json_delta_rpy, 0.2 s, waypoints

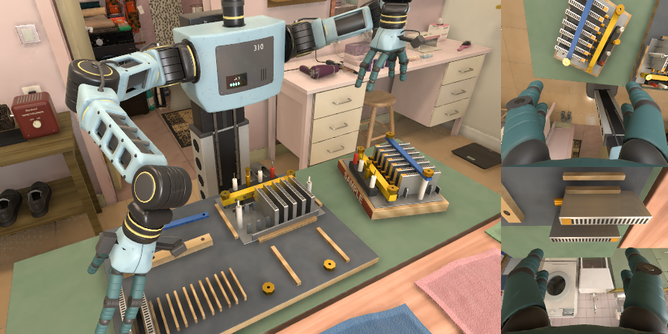R 537 -539 122, -5 -56 -83, 100 -9 0, 112, tips 18 -65 131, 19 65 131, -19 65 131, -19 -65 131. L 407 245 292, 0 0 -100, 0 -100 0, 112, tips 19 66 131, 19 -66 131, -19 -66 131, -19 66 131. Base. Camera 964 -510 607, -71 43 -56, 53 85 -3

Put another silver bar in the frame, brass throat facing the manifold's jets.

{"right": {"position": {"x": 0.7, "y": 1.2, "z": -18.3}, "rotation": {"roll": -0.1, "pitch": 0.1, "yaw": 0.1}, "thumb": {"thumb_x": 0.0, "thumb_y": -0.5, "thumb_z": 0.3}, "index": {"index_x": 0.0, "index_y": -0.1, "index_z": 0.1}, "middle": {"middle_x": 0.0, "middle_y": -1.2, "middle_z": 1.1}, "ring": {"ring_x": 0.0, "ring_y": 1.2, "ring_z": 0.7}}, "left": {"position": {"x": 0.0, "y": -0.2, "z": 0.0}, "rotation": {"roll": 0.0, "pitch": -0.1, "yaw": 0.0}}, "base": {"forward": -0.3, "left": 0.3, "turn_left": 0.0}}
